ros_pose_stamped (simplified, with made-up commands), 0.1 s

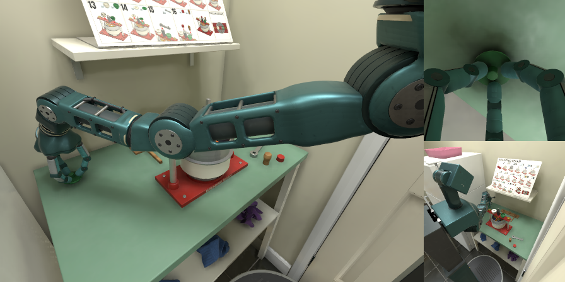R 573 438 826, 2 2 -100, -86 -50 -3, 19, tips 0 -18 152, 15 9 152, -15 9 152. Base. Camera 1 360 1237, 68 -50 -53, -55 -83 6
pose: {position: {x: 0.5733, y: 0.4377, z: 0.8256}, orientation: {x: -0.867, y: 0.499, z: -0.004, w: 0.016}}
gripper: {position: 0.0192}
thumb: {thumb_x: 0.0000, thumb_y: -0.0183, thumb_z: 0.1525}
index: {index_x: 0.0154, index_y: 0.0089, index_z: 0.1522}
middle: {middle_x: -0.0153, middle_y: 0.0088, middle_z: 0.1525}
base: {forward: 0.0000, left: 0.0000, turn_left: 0.000}

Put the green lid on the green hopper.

pose: {position: {x: 0.5663, y: 0.4362, z: 0.8255}, orientation: {x: -0.867, y: 0.499, z: -0.001, w: 0.002}}
gripper: {position: 0.0197}
index: {index_x: 0.0161, index_y: 0.0089, index_z: 0.1525}
middle: {middle_x: -0.0157, middle_y: 0.0092, middle_z: 0.1527}
base: {forward: -0.0001, left: 0.0000, turn_left: 0.000}
